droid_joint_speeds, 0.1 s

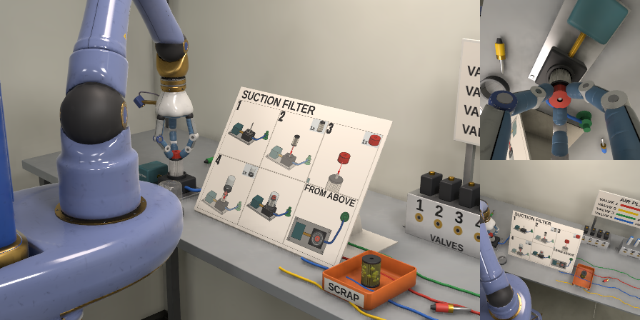R joints -45 36 -11 102 9 43 30, 435 278 926, -1 -1 -100, 100 -2 -1, 19, tips 0 -17 147, 16 8 146, -16 9 146. Torso joints 576. Base. Camera -554 -1049 1448, 64 71 -31, 74 -67 -1

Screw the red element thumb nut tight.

[-0.40, 0.06, -0.51, 0.01, 0.40, 0.05, 1.81, 0.97, 0.000, 0.000, 0.000, 0.000, 0.000, 0.000, -0.011, -0.008, 0.008, 0.000, 0.000, 0.000, 0.00]
